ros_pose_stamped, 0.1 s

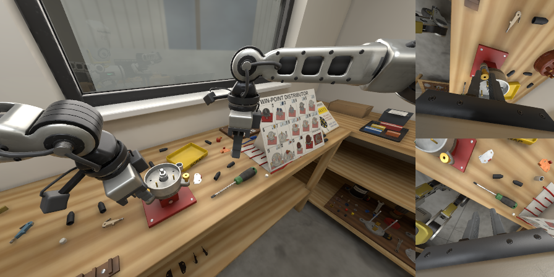R 400 -200 188, 0 0 -100, 85 -53 0, 25. L 386 51 130, 22 -21 -95, 93 35 14, 18. Base. Head -18 31. Camera 125 -28 413, 82 -26 -51, -31 -95 0
right_pose: {position: {x: 0.3996, y: -0.1998, z: 0.1880}, orientation: {x: -0.876, y: -0.482, z: 0.002, w: 0.000}}
right_gripper: {position: 0.0247}
left_pose: {position: {x: 0.3863, y: 0.0513, z: 0.1296}, orientation: {x: 0.571, y: 0.807, z: -0.020, w: 0.153}}
left_gripper: {position: 0.0178}
base: {forward: 0.0000, left: 0.0000, turn_left: 0.000}
head: {pan: -0.311, tilt: 0.540}

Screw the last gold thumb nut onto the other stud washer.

right_pose: {position: {x: 0.3998, y: -0.1999, z: 0.1878}, orientation: {x: -0.876, y: -0.482, z: 0.002, w: 0.000}}
left_pose: {position: {x: 0.3871, y: 0.0510, z: 0.1275}, orientation: {x: 0.571, y: 0.806, z: -0.014, w: 0.156}}
left_gripper: {position: 0.0328}
